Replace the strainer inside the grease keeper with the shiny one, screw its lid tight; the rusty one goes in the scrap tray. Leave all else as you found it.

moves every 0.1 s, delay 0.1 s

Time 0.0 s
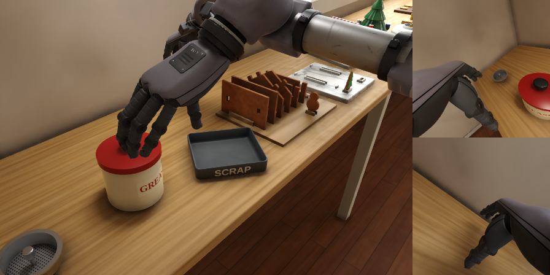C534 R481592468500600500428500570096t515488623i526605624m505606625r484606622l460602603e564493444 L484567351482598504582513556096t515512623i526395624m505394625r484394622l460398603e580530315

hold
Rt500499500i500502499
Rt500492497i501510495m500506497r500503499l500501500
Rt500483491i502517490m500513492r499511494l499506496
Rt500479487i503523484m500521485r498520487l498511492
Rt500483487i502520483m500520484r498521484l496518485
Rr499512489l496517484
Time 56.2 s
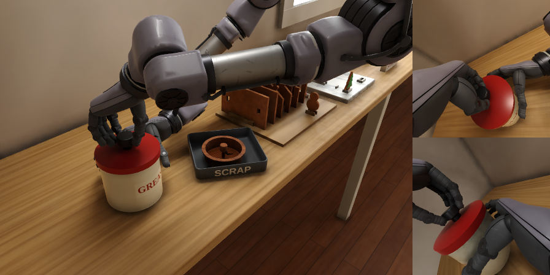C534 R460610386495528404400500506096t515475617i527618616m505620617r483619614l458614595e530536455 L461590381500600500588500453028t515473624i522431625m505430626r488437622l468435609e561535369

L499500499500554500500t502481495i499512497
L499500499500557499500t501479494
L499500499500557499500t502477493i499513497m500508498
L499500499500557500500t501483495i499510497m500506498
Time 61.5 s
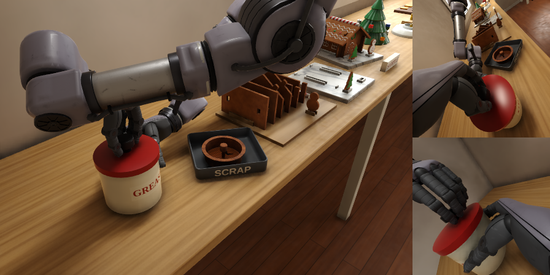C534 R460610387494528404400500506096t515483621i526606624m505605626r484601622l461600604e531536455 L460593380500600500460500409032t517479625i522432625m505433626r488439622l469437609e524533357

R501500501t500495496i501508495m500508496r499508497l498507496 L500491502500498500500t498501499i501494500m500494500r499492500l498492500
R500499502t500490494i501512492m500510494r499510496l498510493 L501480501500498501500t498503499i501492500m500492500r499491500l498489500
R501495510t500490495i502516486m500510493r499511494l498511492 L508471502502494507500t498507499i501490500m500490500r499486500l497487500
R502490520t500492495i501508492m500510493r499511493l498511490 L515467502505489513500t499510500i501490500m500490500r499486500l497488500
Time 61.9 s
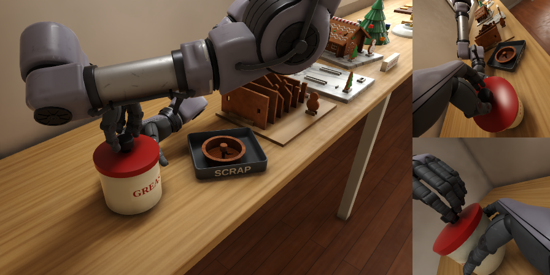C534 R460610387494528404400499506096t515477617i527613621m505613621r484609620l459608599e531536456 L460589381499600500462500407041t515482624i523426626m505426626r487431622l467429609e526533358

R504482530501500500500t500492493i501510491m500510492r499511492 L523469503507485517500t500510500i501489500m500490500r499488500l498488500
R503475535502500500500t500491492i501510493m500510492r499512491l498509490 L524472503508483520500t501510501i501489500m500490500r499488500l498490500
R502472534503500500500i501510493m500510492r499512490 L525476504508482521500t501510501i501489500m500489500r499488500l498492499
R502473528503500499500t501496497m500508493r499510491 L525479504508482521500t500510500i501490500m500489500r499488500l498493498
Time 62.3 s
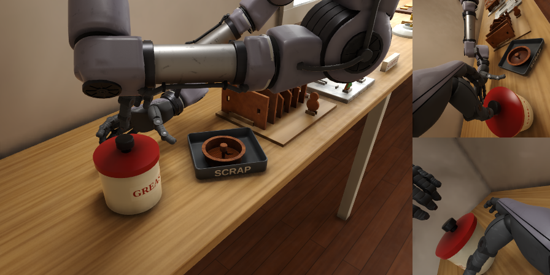C534 R461603398495529405400499505096t515466609i528627609m505626612r482623610l457618591e543535462 L467575382475597507481502402066t515494624i524412626m505413626r486415622l463412609e548536358

R501476522i500502498 L525482504508482520500t500510499i501493500m500489499r499489500l498492497
R501483515502500500500m500502498l499503496 L522485504507484519500t500510499i501490499m500489500r499489500l498492496
R499490508 L518489503506486516500t500509499i501492499m500491500r499491500l498493496
R500497502l499503496 L514494502505489513500l499494497
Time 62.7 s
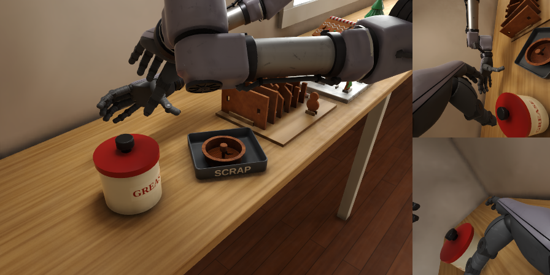C534 R461593408495533406400500505096t515463607i529632605m505633605r481633602l456621587e553532468 L476567384447585507504511401093t515507624i525399626m505399625r484399622l462404606e577532359

Rl499503496 L509498501503493509500
Rl499503496 L505502501501496504500
Rl499503496
L500501500
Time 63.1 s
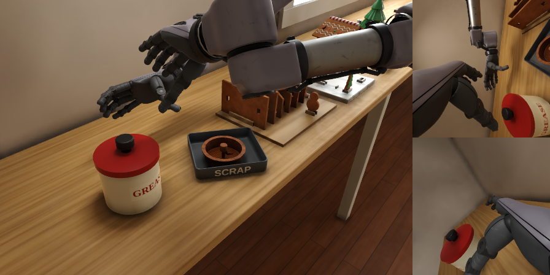C534 R461593409495534406400500505096t516462607i529632605m505633605r481633601l455623584e554532468 L480565385436577504513517402096t515512623i526395625m505394626r484394622l460398603e589526364

L500500500500500501500
hold
hold
hold
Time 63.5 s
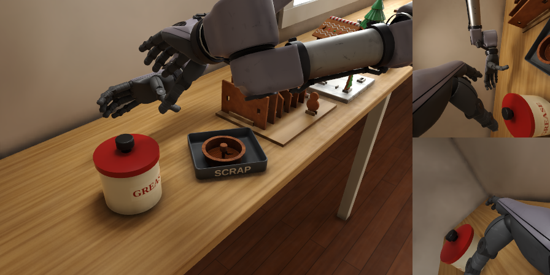C534 R461593409495534406400500505096t516462607i529632605m505633605r481633601l455625582e553532468 L480566385435576504514517402096t515512623i526395625m505394626r484394622l460398603e590526364

hold
hold
hold
hold
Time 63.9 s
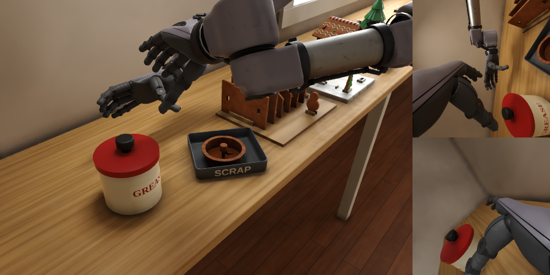C534 R461593409495534406400500505096t516462607i529632605m505633605r481633601l455625582e553532468 L480566385435576504514517402096t515512623i526395625m505394626r484394622l460398603e590526364

hold
hold
hold
hold
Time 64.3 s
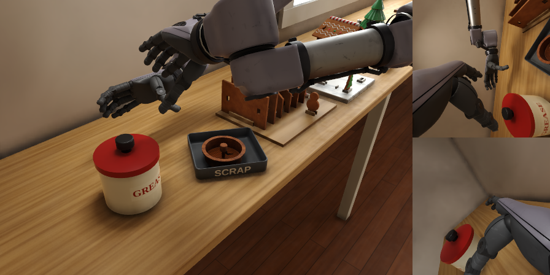C534 R461593409495534406400500505096t516462607i529632605m505633605r481633601l455625582e553532468 L480566385435576504514517402096t515512623i526395625m505394626r484394622l460398603e590526364

done
